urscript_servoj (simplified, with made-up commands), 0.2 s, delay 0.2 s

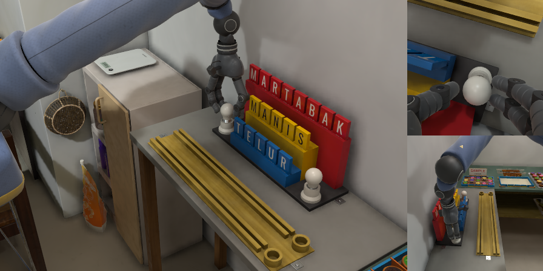R joints -55 147 42 101 -67 23 60, 773 -322 89, -7 -11 -99, 2 99 -11, 47, tips 0 -35 177, 15 34 178, -15 34 178. Torso joints 570. Camera -241 -1166 841, 61 57 -54, 68 -73 0
servoj([-0.9523, 2.5572, 0.7399, 1.7671, -1.1711, 0.4059, 1.0532])
rq_move(176)
set_thumb([0.000, -0.035, 0.177])
set_index([0.015, 0.034, 0.178])
set_middle([-0.015, 0.034, 0.178])
set_torso([0.570])

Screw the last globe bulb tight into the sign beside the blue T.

servoj([-0.8895, 2.5605, 0.6690, 1.8557, -1.0617, 0.3073, 0.3051])
rq_move(177)
set_thumb([0.000, -0.036, 0.177])
set_middle([-0.015, 0.033, 0.178])
